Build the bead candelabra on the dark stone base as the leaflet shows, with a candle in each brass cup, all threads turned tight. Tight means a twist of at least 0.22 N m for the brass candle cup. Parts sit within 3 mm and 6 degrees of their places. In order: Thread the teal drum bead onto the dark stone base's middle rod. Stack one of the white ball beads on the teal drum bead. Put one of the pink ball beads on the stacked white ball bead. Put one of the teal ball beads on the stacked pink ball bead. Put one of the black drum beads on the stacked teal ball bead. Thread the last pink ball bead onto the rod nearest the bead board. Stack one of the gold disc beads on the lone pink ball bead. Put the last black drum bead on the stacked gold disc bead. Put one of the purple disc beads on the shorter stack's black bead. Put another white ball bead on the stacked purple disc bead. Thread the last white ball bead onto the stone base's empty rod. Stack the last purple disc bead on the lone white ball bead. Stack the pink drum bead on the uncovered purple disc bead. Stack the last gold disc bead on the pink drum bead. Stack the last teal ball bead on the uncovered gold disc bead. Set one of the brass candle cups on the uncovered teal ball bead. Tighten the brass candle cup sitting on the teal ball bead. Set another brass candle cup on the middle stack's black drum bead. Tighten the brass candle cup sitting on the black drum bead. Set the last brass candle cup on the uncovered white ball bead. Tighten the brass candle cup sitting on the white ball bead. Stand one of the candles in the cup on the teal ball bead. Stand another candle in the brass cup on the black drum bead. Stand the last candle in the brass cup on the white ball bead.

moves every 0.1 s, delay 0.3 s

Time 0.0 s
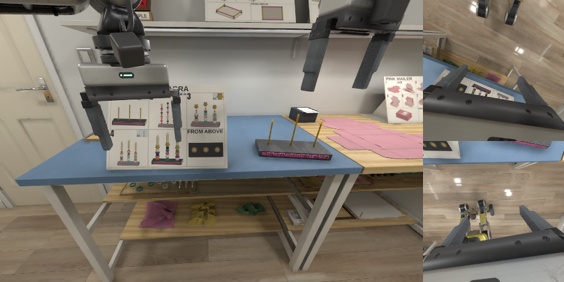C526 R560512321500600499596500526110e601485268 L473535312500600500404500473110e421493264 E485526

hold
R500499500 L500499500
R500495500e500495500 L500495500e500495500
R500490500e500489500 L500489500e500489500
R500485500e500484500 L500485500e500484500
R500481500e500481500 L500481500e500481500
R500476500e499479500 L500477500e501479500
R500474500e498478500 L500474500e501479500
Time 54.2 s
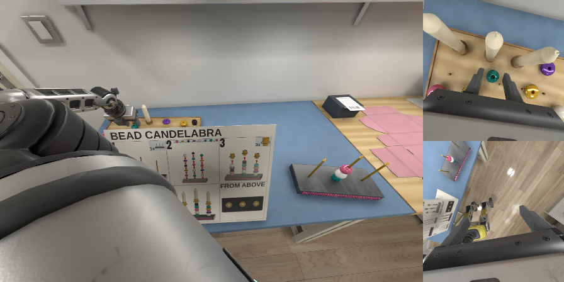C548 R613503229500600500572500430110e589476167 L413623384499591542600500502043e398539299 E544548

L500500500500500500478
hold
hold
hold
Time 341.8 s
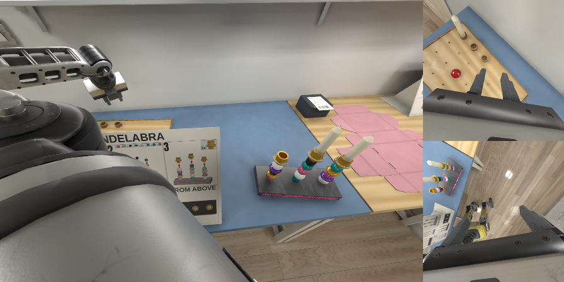C547 R613503229500600500572500430110e589476167 L405588381465584542577500564034e396526294 E544548

L448509509
L448509509500500500500
L450508510
L456508509
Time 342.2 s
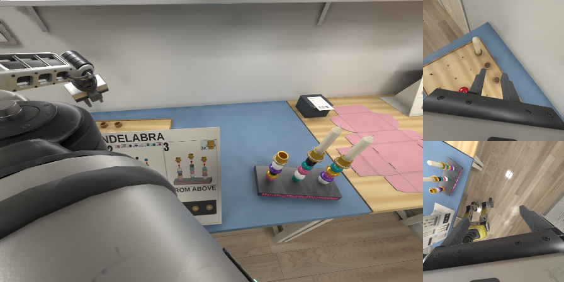C547 R613503229500600500572500430110e589476167 L381593385458582538567500574034e396528295 E544548

Re500500500 L464506507e507512516
L480503505
hold
hold
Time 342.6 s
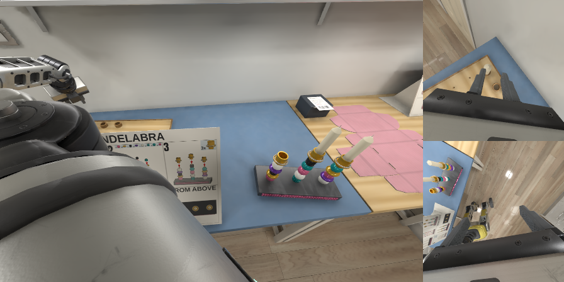C548 R613504229500600500572500430110e589476167 L358597389458582538567500575034e399530301 E544548

hold
hold
hold
L500510500
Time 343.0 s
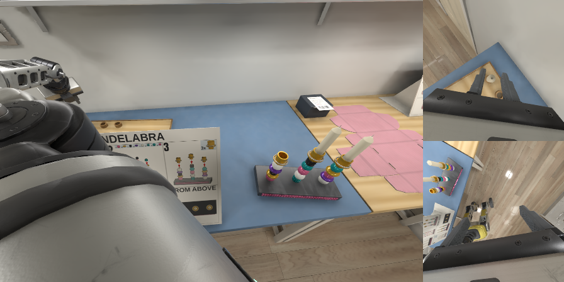C547 R613504229500600500572500430110e589476167 L353597390458582538567500574034e400533304 E544548

L500520500
L501523501
L500523501
L500522500
L500519500
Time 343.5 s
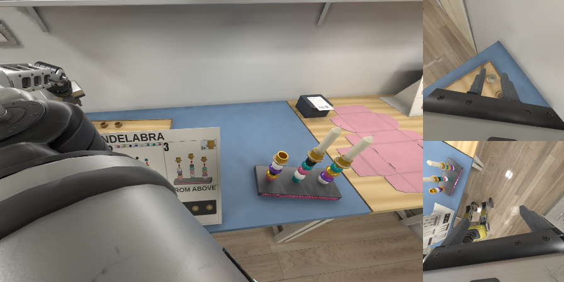C547 R613504229500600500572500430110e589476167 L353602390458582538567500574034e401533305 E544548

L500511500
hold
hold
L500499500500500500476
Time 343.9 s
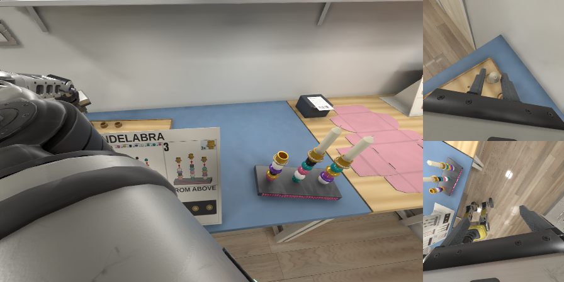C547 R613504229500600500572500430110e589476167 L353612390457582538567500574034e403536309 E544548

L500500500
hold
hold
hold
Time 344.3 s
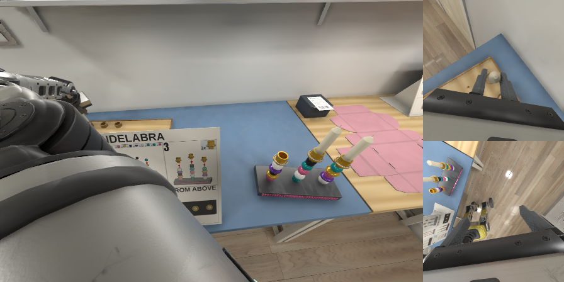C547 R613504229500600500572500430110e589476167 L353612390458582539567500574021e404536310 E544548

hold
L502483500500503500500
L504466500500507500500e486493478
L511460498500512500500
L519463497500516500500
L530471496500518500500
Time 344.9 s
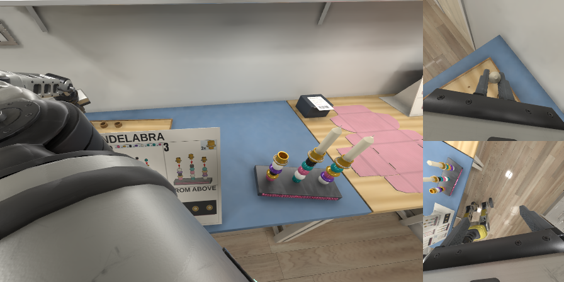C548 R613503229500600499572500430110e589476167 L354607390459582540569500572020e402535308 E544548

L538481494500519500500
L543488493500519500500e492497474
L545492492500519499500
L545494492500518499500
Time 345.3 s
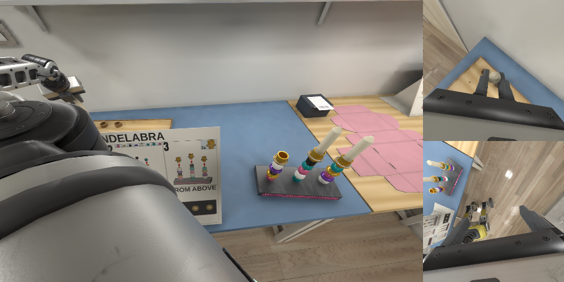C547 R613503229500600499572500430110e589476167 L364592388469582549585501553020e396530295 E544548

L545494491500518499500
L545494491500519499500
L545494491499519499500
L545493491499519499500e499501492
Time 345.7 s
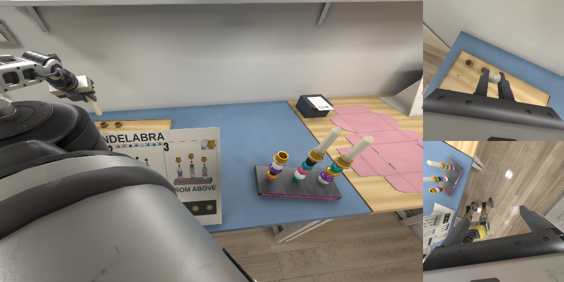C547 R613504229500600500572500430110e589476167 L384588385484582555596501527020e393528285 E544548

L545493491500518500500e499502493
L545494490500518500500e499502494
L544493490500519499500e499502495
L544494489500519499500e500503499
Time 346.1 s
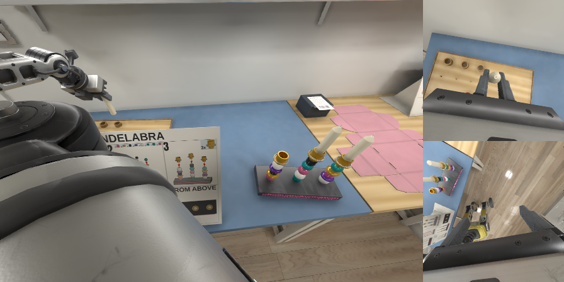C548 R613503229500600499572500430110e589476167 L403585381500582557600501499020e393526280 E544548

L544494488500518500500
L544494487500518500500
L544494487499518499500
L543495487499518499500e500504505
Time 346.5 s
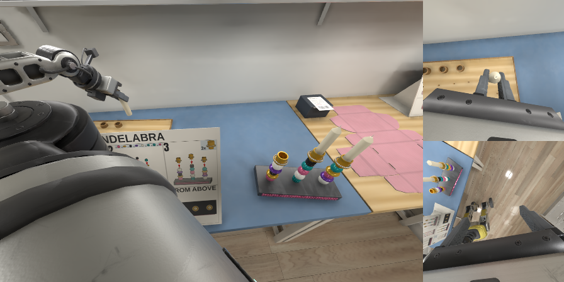C547 R613504229500600500572500430110e589476167 L423582376516582555596501471020e392528278 E544548

L543495486500519500500e501505508
L543494485500519500500e502503511
L543495485500518500500e502503513
L542495484500518500500
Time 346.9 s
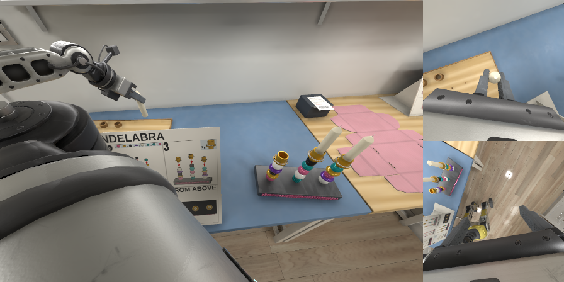C548 R613503229500600500572500430110e589476167 L443579370531582548584500445020e392527279 E544548

L542495484500518499500
L542496483500518499500
L542496482500518500500
L541496482500519500500
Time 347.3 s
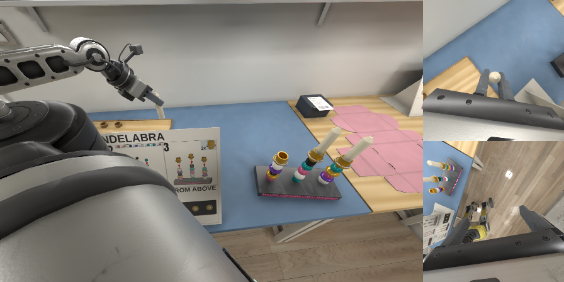C547 R613504229500600500572500430110e589476167 L462577363543582538565501424020e393529285 E544548

L541496482499519500500e508505526
L540497481499518500500e511506528
L540497481500518500500
L540497481500518500500
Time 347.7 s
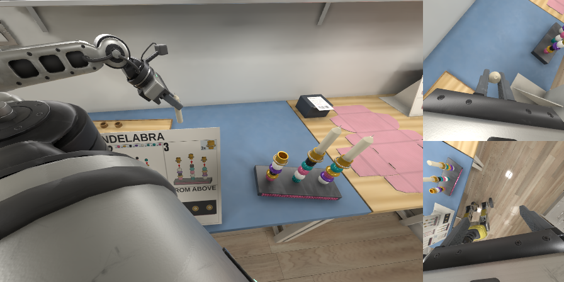C547 R613504229500600500572500430110e589476167 L480576355552582524541500409020e396529294 E544548

L540497480500518499500
L540496480500518499500
L539496480500518500500
L539497480500518500500
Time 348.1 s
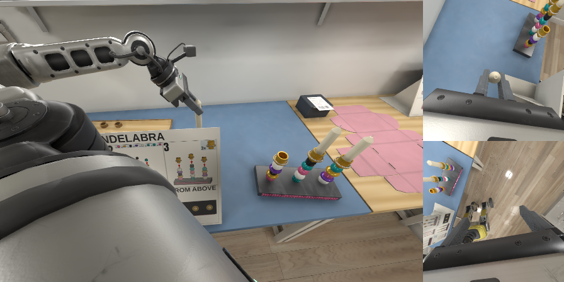C547 R613504229500600500572500430110e589476167 L498574346556582508514500401020e402530307 E544548

L539497481500518500500
L539497481500518500500
L539497480500518499500
L539497480500518499500
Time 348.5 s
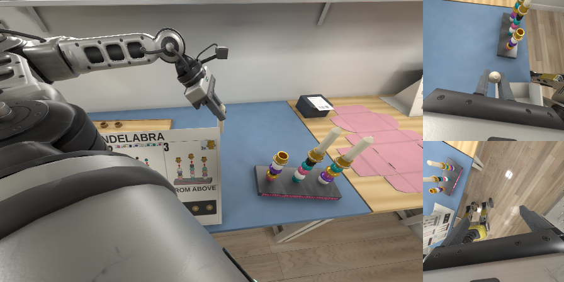C547 R613504229500600500572500430110e589476167 L516573337556582492485500401020e413531322 E544548

L538496481500518500500e543499524
L538496481500518500500e545497521
L537497482500518500500e546498518
L533498483500516500500
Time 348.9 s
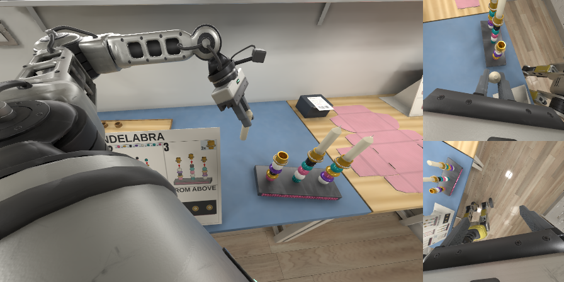C548 R613504229500600500572500430110e589476167 L533572328552582476458500409020e430533335 E544548

L528497486500513499500
L516498492500507499500
L504499497500502500500
hold
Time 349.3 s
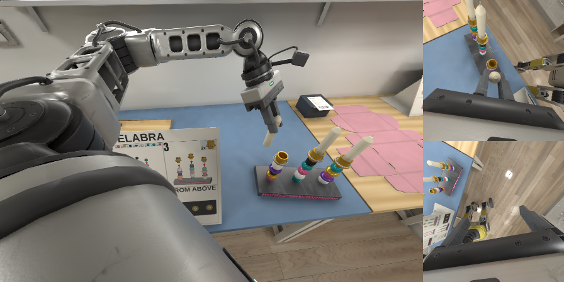C548 R613504229500600500572500430110e589476167 L549570320544582463436500423020e451532342 E544548

L500500500
L502501499
L508501493
L515502487
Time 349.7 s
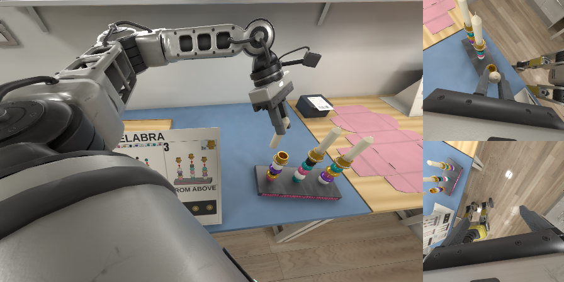C547 R613504229500600500572500430110e589476167 L551570319542582462433500426020e456532343 E544548

L515505487
L511508490
L505510495
L501512499
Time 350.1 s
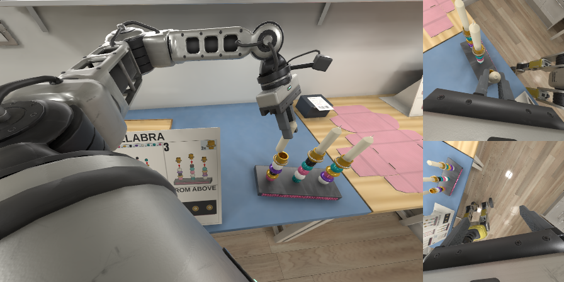C547 R613504229500600500572500430110e589476167 L556571315542582462433500426020e460532344 E544548

L500513500
L500513500500500500511
L499508500
hold
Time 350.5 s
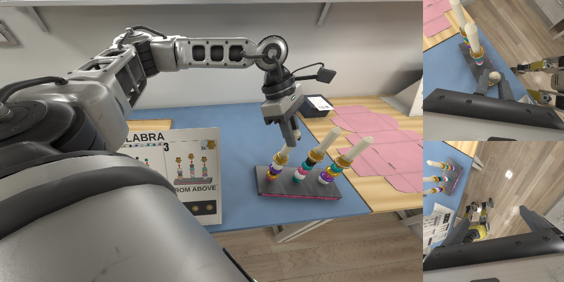C547 R613504229500600500572500430110e589476167 L558576313543582462433500426020e463534344 E544548

hold
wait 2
L499480502
L495461504
L484459512
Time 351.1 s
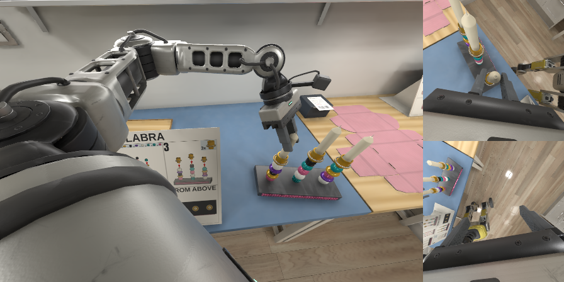C547 R613504229500600500572500430110e589476167 L557578313542582462433500426031e463535344 E544548

L473467522e473487497
L465477530e468492495
L462486533e465498493
L467494531e471500493
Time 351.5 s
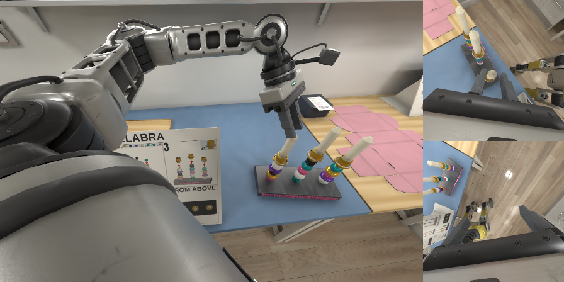C547 R613504229500600500572500430110e589476167 L554566316543582462433500426031e460531344 E544548

L475498526
L486500515
hold
hold
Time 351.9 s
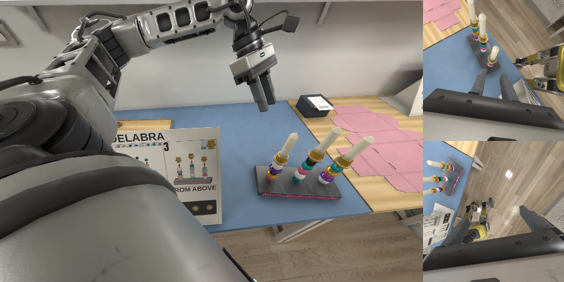C548 R613503229500600500572500430110e589476167 L539558329543582462433500426031e446529341 E544548

hold
hold
hold
hold
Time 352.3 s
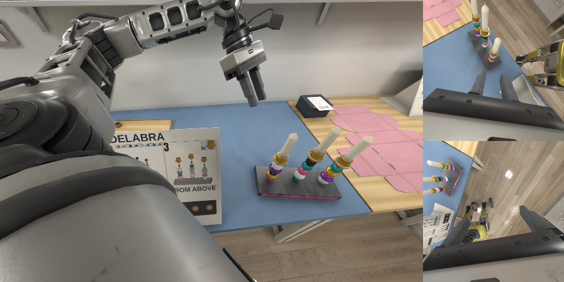C547 R613504229500600500572500430110e589476167 L535558333543582462433500426031e443529340 E544548

hold
hold
hold
hold
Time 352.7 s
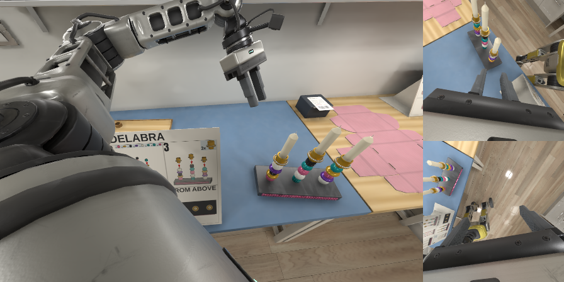C547 R613504229500600500572500430110e589476167 L535558333543582462433500426031e443529340 E544548

hold
hold
hold
hold
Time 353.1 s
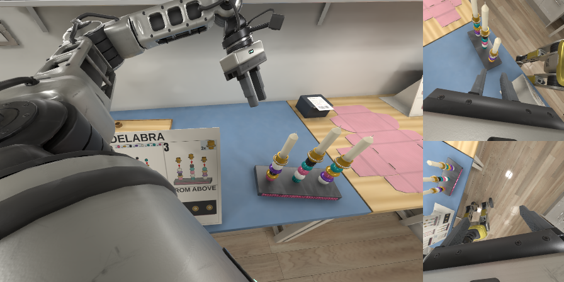C547 R613504229500600500572500430110e589476167 L535558333543582462433500426031e443529340 E544548

done
